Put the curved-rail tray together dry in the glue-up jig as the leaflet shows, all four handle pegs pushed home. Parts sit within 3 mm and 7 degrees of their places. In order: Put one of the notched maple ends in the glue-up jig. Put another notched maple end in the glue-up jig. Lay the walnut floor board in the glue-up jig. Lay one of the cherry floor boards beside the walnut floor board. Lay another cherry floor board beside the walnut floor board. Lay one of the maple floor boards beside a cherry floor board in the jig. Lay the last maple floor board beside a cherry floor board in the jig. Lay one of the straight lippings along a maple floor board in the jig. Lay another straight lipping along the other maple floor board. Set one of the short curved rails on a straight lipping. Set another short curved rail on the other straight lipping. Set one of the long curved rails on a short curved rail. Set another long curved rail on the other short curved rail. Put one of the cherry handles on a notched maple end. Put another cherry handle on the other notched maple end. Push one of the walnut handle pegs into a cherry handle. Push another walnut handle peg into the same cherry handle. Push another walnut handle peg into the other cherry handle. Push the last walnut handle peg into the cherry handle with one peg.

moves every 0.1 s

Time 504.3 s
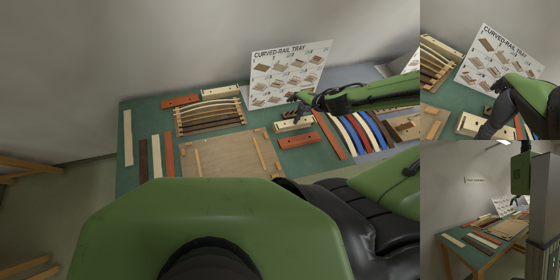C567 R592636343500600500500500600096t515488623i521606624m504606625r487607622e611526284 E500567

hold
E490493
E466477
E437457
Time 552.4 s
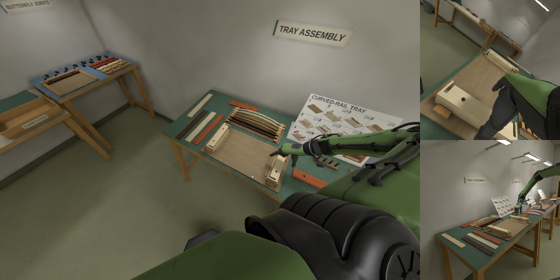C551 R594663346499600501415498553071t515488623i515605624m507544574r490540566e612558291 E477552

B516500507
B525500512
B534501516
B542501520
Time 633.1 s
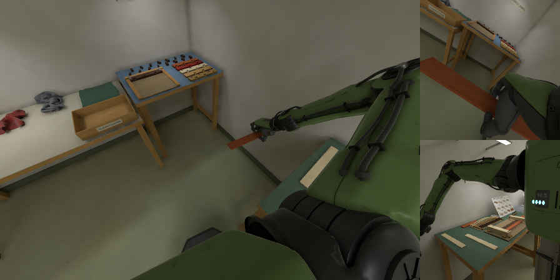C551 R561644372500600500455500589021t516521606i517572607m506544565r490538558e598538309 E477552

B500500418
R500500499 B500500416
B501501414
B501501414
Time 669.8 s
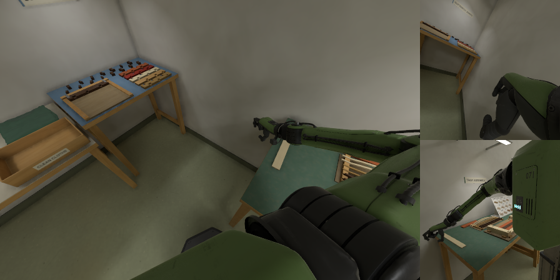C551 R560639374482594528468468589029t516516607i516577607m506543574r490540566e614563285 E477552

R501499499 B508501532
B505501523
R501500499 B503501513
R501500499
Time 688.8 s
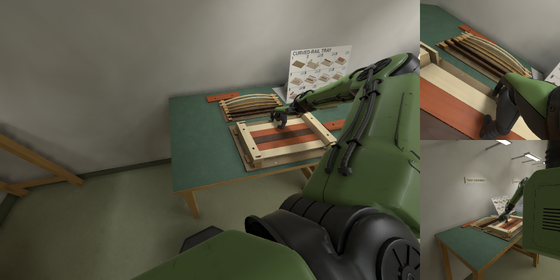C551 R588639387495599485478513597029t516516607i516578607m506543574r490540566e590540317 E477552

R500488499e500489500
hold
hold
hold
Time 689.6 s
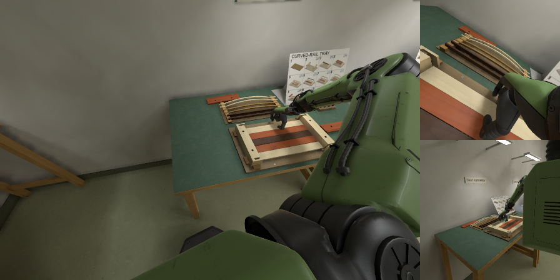C551 R588640387496598483478516596029t516516607i516578607m506543574r490540566e589540319 E477552

R499505500494500499500
R499503500496500499500
hold
R500501499499500500500
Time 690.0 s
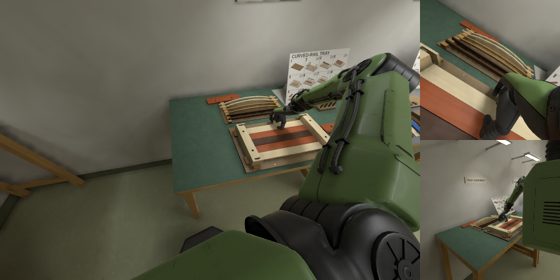C551 R587641387497597478479521595029t516516607i516578607m506543574r490540566e586541321 E477552

hold
hold
hold
hold
R500501500
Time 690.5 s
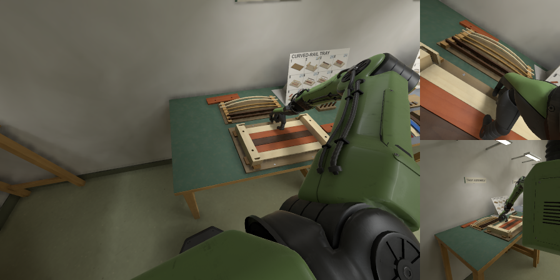C551 R587641386497597477479522595029t516516607i516578607m506543574r490540566e585541321 E477552

R500505500e500506500
R500508500e500508500
R500506500e500506500
hold
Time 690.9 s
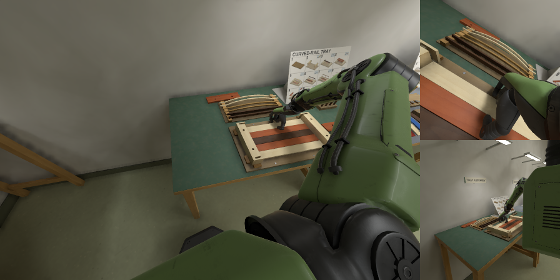C551 R587641386497597477479522595029t516516607i516578607m506543574r490540566e585541321 E477552

hold
hold
R500500498
R501500496500499501500
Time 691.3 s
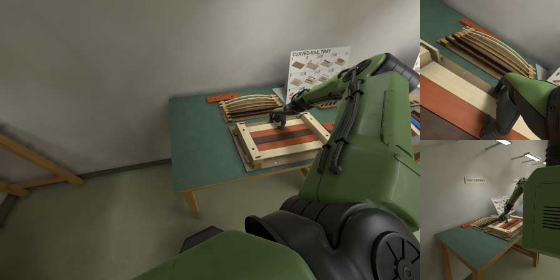C551 R588641386496597477479522595029t516516607i516578607m506543574r490540566e586541321 E477552

R501500495500499502500
R501500496
hold
hold
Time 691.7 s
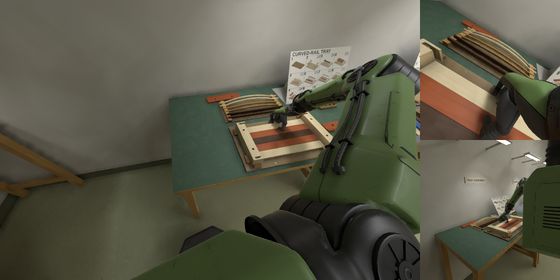C551 R588641385495597477478521595030t516516607i516578607m506543574r490540566e587541320 E477552

hold
R500500499
hold
Ri500499500
R500500499
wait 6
Ri500498500
hold
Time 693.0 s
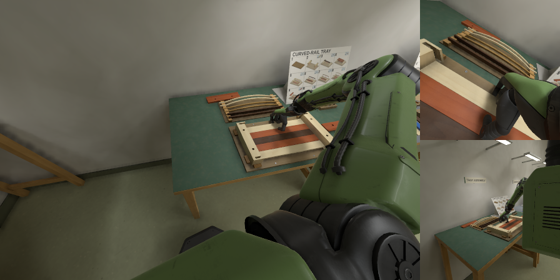C551 R588641385495597477477521595029t516516607i516578608m506543574r490540566e588541320 E477552

hold
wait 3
R499500500i500499500
R499500501
hold
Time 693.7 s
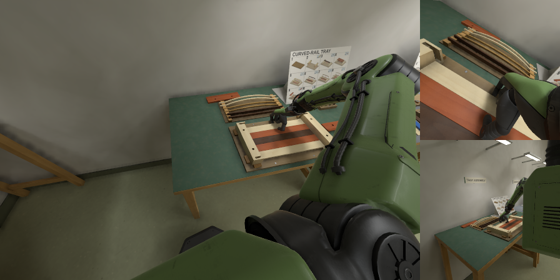C551 R588641385495597477478521595029t516516607i516577608m506543574r490540566e587541320 E477552

R500500501
hold
R500500501500500500500
Ri500501500
R500499500
R500495500e500495500
R500487500e500487500
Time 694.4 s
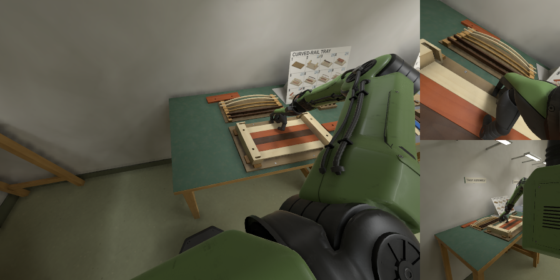C551 R588641385495597477478521595029t516516607i516578608m506543574r490540566e587541320 E477552

R499479500e500480500
R499473499e501477499
R499471499e501476499
R500474499e501477499
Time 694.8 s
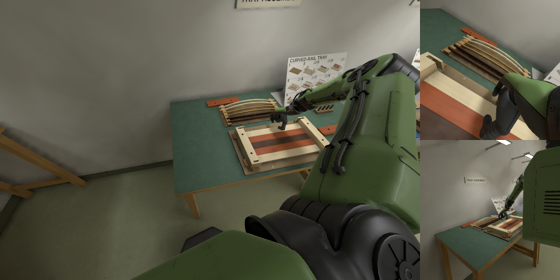C551 R588640385494597477477521595029t516516607i516578608m506543574r490540566e587541320 E477552

R500478499e500478500
R499484499e498480501
hold
hold
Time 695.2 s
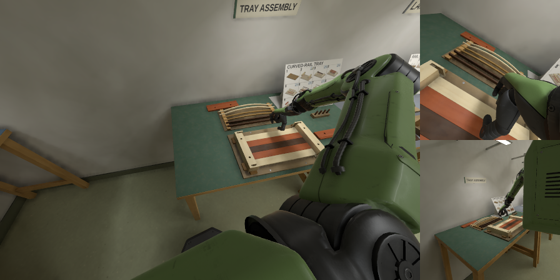C551 R588641385495597477478521595029t516516607i516578608m506543574r490540566e587541320 E477551

R501501500
hold
hold
hold
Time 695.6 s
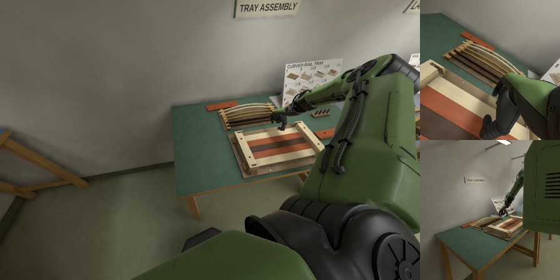C551 R588641385495597477478521595029t516516607i516578608m506543574r490540566e587541320 E477552

Rt501498504i500503506m500500505
Rt502491512i501512514m499502521
Rt500482516i504521516m498523542
Rt497477511i506520509m500555543
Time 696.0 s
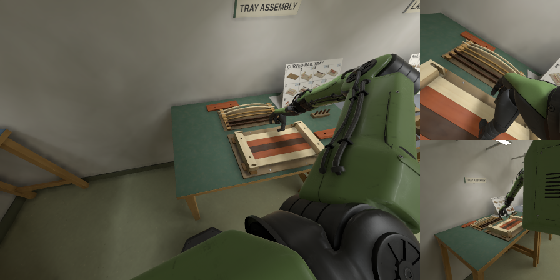C551 R588641385495597477478521595049t518506620i517593623m505547600r490540566e587541320 E477552

Rt499483504i506512502m501552526
Rt499491499i504505499m502535506
Rm501516499
hold
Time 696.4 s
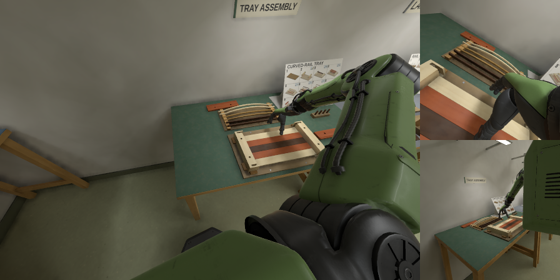C551 R588641385495597477478521595096t515489623i523603625m506603625r490540566e587541320 E477552

Rt500499500
Rt500499500m500501500
hold
hold
R494493508503500500500t500506501i501497499m500493500
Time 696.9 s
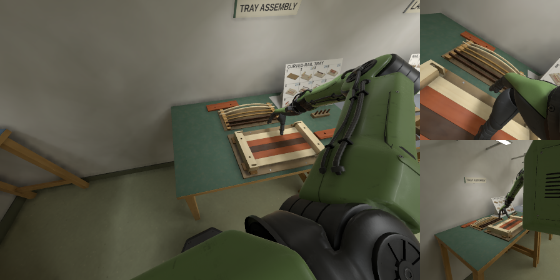C551 R588641385495597477478521595096t515488623i523602626m506606625r490540566e587541320 E477552

R489485517506500499500t500512501i501491499m500487500
R485477523509500499500t500512501i500490500m500487500
R483473525510500499500t500513500i500488500m500487500
R483471525510500500500t500512500i500487500m500488500
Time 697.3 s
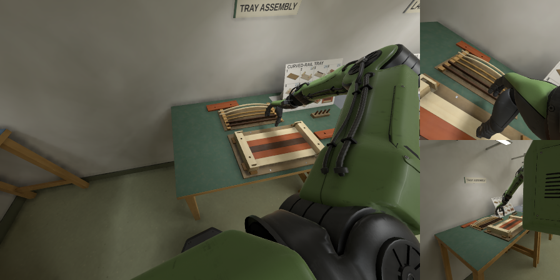C551 R582632395496599489478510597073t515502624i524590626m506591625r490540566e585537321 E477552

R483470524510501500500t500513500i500489500m500488500
R483469523511501500500t500512500i500488500m500488500
R484467522511500500500t500511500i500488500m500488500
R484466520511500500500t500510500i500488500m500488500
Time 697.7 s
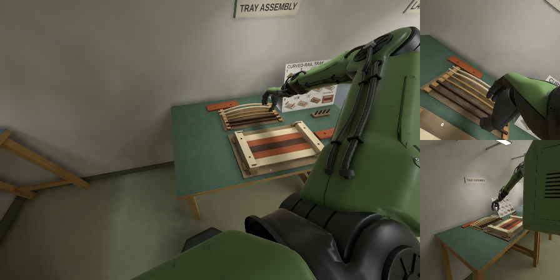C551 R575619405496600504478495598041t515518624i524573626m506575625r490540566e583530321 E477552

R485467519510501500500t500509500i500488500m500488500
R489475513508501500500t500510500i500494500m500495500
R493484507505500500500t500509500i500495500m500495500
R497492503t500503499i499496499m500497499
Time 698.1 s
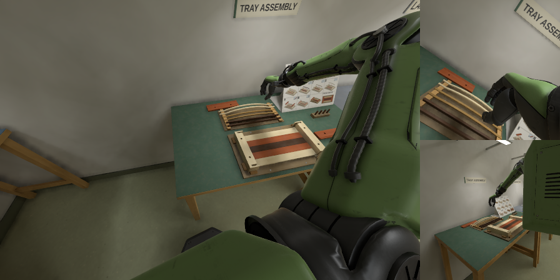C551 R570608412497599516479484596019t515529625i524563626m506564625r490540566e581526320 E477552

Rt501512496i499491497m500491497r500500498
R500500500t500503499i500498499m500499499r499500500
Rt501509498i500497499m500497499r500500498
Rt499496502i501505502m500503502r500500501
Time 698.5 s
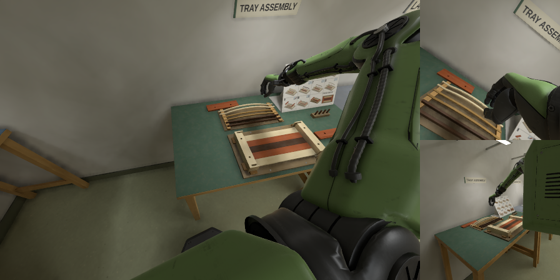C551 R570607412497599516479483596006t516537622i523557624m506559624r490540565e581525320 E477552

R500503500t500499501i500501501m500500501
R500508500t499495502i500504501m500502501e500508500
R500514500e500514500
R500520500e500519500
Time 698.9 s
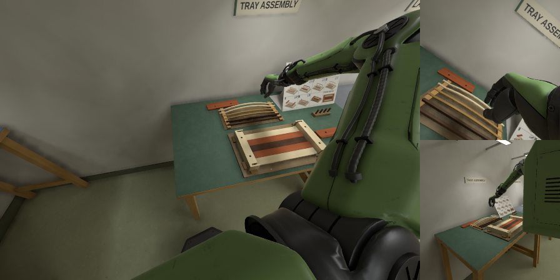C551 R570607412497599516479483596012t515533624i523561625m506561625r490540566e581525320 E477551

R500525500t500499500e499523501
R500529501e498524502
R499527501e498523502
R499524501e499522501
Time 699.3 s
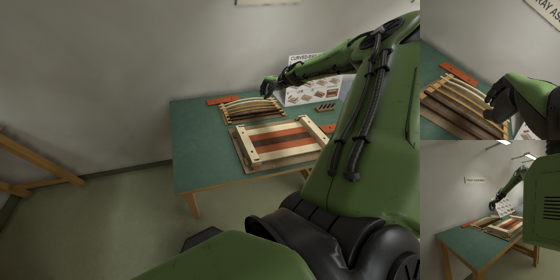C551 R570609412497599516480484597014t515532624i523561625m506561625r490540566e580526320 E477552

R500523500e500522500
R500522500e500522500
R500523501e500522500
R500523501e500522500
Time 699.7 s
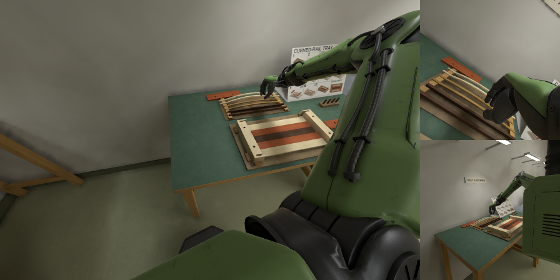C551 R570609412497599516480484597014t515532624i523561625m506561625r490540566e580526320 E477552

R500523501e500522500
R500522500e500522500
R500522500e500522500
R500524500e500522500
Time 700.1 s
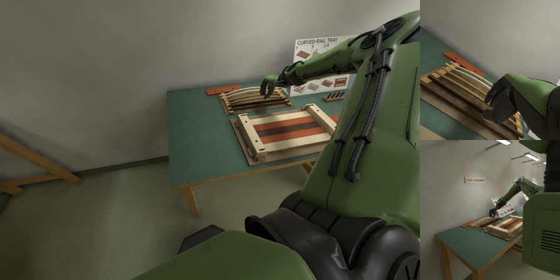C551 R570609412497599516479484596014t515532624i523561625m506561625r490540566e581526320 E477552

R500523501e500522500
R500518501e501521499
R500511501e501515498
R500505500
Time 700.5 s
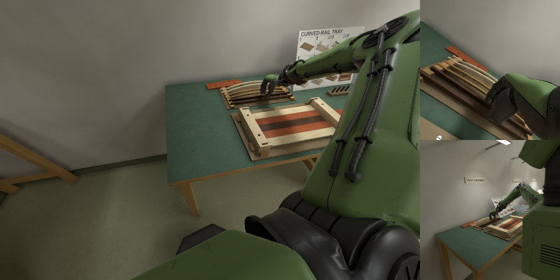C551 R570607412497599516479483596014t515532624i523561625m506561625r490540566e581525320 E477552

hold
hold
hold
hold
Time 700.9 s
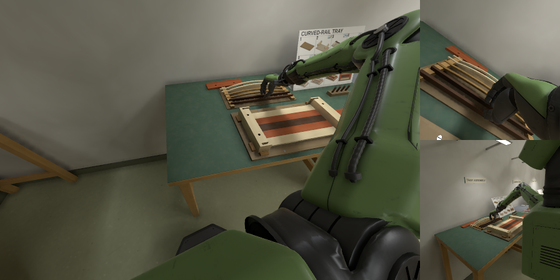C551 R570607413497599516479483596014t515532624i523561625m506561625r490540566e581525320 E477552

R500502500
R500507500e500507500
R499514500e501515499
R500517500e500518500
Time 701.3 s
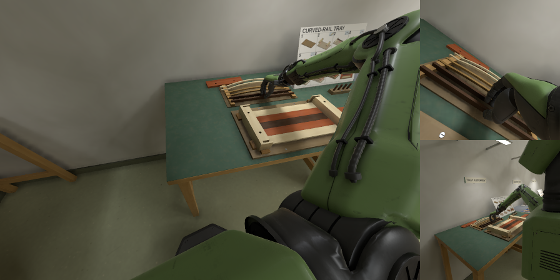C551 R570607412497599516479483596014t515532624i523561625m506561625r490540566e581524320 E477552

R500513501e500513500
R500506500
hold
hold
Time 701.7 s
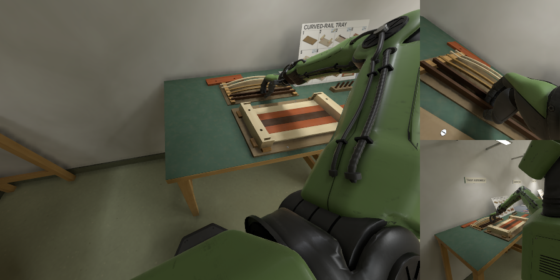C551 R570607413497599516479483596014t515532624i523561625m506561625r490540566e581525320 E477552

hold
hold
Rt500505500i500496500m500496500
hold
Rt500505500i500495500m500496500
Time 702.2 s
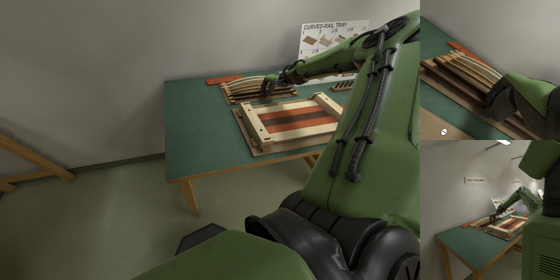C551 R570607412497599516479483596007t515536624i524558625m506558625r490540566e581525320 E477552

Rt500504500i500495500
Rt500501500i500499500m500499500
Rt501506497i499497498m500497498r500500499
Rt501512495i499495497m499495497r500500497
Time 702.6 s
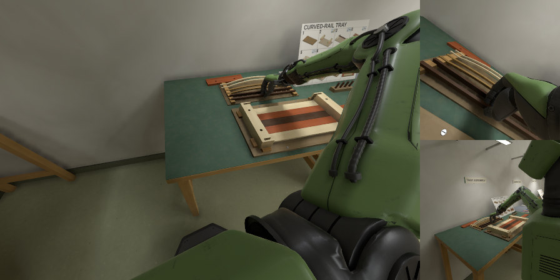C551 R570607412497599516479483596004t515538624i524557625m506557625r490540565e581525320 E477552

Rt501514495i499494497m499494497
Rt501512496i499494498r500500497
Rr500500497
hold
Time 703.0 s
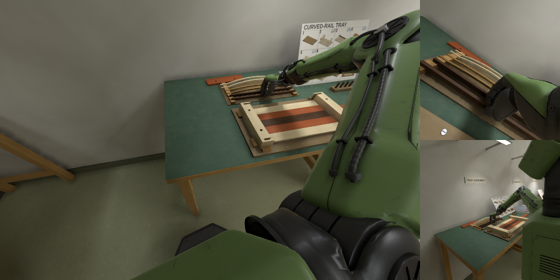C551 R570608412497599516479483596003t515539624i524557625m506557625r490541561e581526320 E477552

Rr500500497
hold
Rr500498499
Rr500498499
Rr500498500
hold
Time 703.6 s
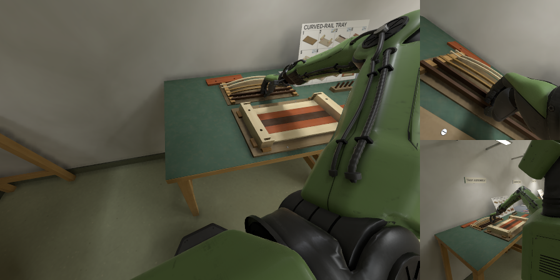C551 R570607412497599516479483596003t515539624i524557625m506557625r490538559e581526320 E477552

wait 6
R499499500
R499496500e500496500
R500490500e500490500
R500484500e500484500
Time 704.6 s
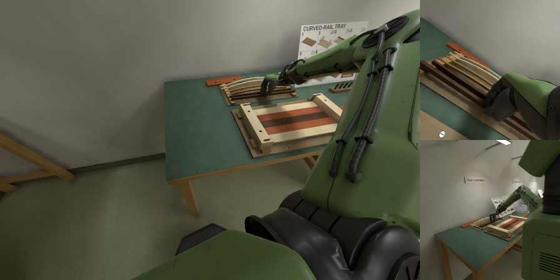C551 R570607413496599516479483596003t515539624i524557625m506557625r490538559e581526320 E477552

R500479499e501480499
R500474499e502477498
R500472499e502476498
R499474499e501477499
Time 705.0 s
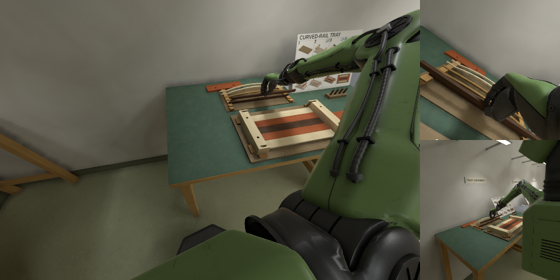C551 R570606413496599517479483596003t515539624i524557625m506557625r490538559e581526319 E477552

R499477499e500478500
R500477499e500478500
R500477499e500478500
R500476499e500478500
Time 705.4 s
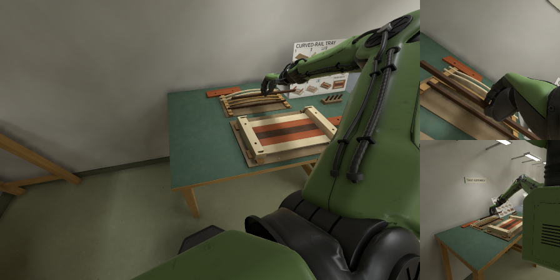C551 R570606412496599517479483596003t515539624i524557625m506557625r490538559e581525319 E477552

R500477499e500478500
R499477500e500478500
R499476500e500478500
R500476499e500478500
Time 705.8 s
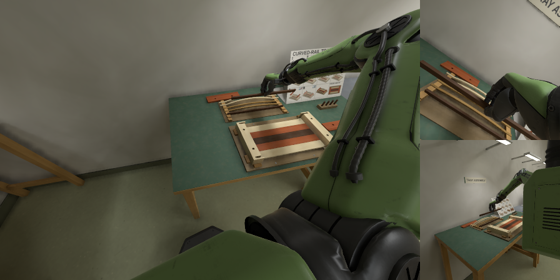C551 R570606413496599517479483596003t515539624i524557625m506557625r490538559e581526319 E477552

R500476499e501478499
R500478499e500478500
R499483499e498479502
R499490499e498487502
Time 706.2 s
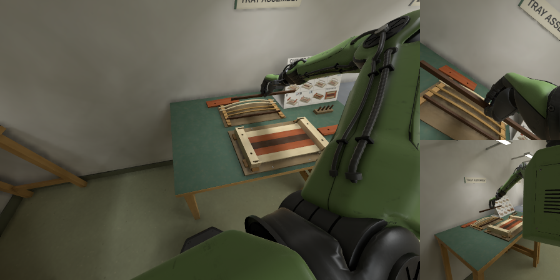C551 R570607412496599516479483596003t515539624i524557625m506557625r490538559e581526320 E477551

hold
hold
hold
R500499501
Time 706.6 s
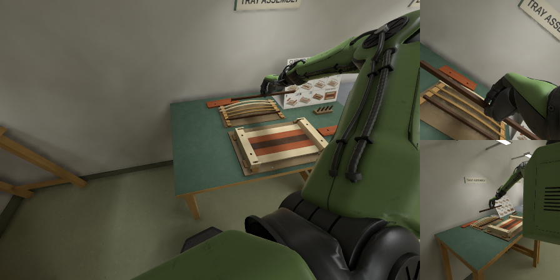C551 R570608412496599516479483596003t515539624i524557625m506557625r490538559e581526320 E477552

hold
R501501499
R505510494499500499500
R510519488
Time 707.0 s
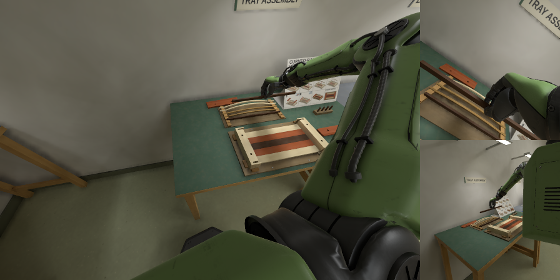C551 R571609411497599516479484596003t515539624i524557625m506557625r490538559e582526320 E477552

R514526482498500499500
R517530479497500499500
R518531478497500498500
R518530478497500498500
